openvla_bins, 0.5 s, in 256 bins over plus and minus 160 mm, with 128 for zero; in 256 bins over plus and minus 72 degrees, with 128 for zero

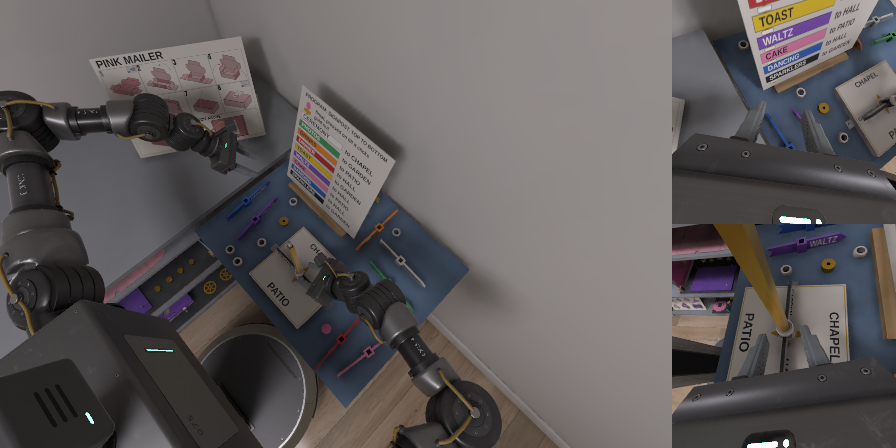R -79 138 886, -62 -8 78, 52 -79 33, 44. L -243 -173 940, 64 26 73, 7 92 -38, 50. Base. Camera 961, 2 -38 -92

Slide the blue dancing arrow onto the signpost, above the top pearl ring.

194 154 95 128 128 128 103 110 158 151 130 117 94 109 128 128 128
